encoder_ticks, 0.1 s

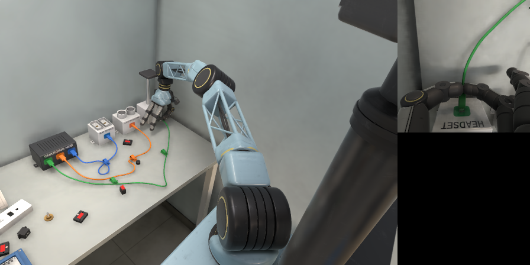R joints 47 78 36 40 -34 74 -110, 798 -520 39, -5 9 -99, 8 99 9, 0, tips 0 -13 158, 30 94 177, 0 8 161, -30 107 171. Torso joints 538. Base. Camera -38 425 879, 43 -69 -58, -79 -60 12
2585,2935,2456,2508,1661,2888,796,0,0,-13,158,30,94,177,0,8,161,-30,107,171,538,0,0,2048

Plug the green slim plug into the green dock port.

2581,2940,2455,2499,1661,2891,794,0,0,2,148,30,94,177,0,-16,144,-30,108,170,538,0,0,2048
